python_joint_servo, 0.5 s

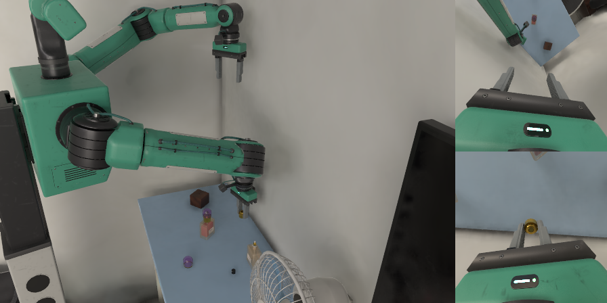R joints 76 17 -116 72 -94 57 -125, 626 -94 68, -1 1 -100, -6 100 1, 27. L joints 115 13 -93 76 113 -98 89, 613 3 600, 0 0 -100, -43 90 0, 72. Torso joints 783. Base. Camera -87 -1107 975, 47 75 -46, 85 -53 1
right.servo_j([1.325, 0.300, -2.026, 1.248, -1.641, 0.992, -2.181])
right.gripper.move(0.027)
left.servo_j([2.010, 0.233, -1.629, 1.323, 1.976, -1.713, 1.551])
left.gripper.move(0.072)
torso.move(0.783)
base.move(0.000, 0.000, 0.000)

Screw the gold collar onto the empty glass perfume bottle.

right.servo_j([1.432, 0.224, -1.987, 1.355, -1.608, 1.097, -2.321])
right.gripper.move(0.016)
left.servo_j([2.010, 0.232, -1.629, 1.322, 1.976, -1.713, 1.551])
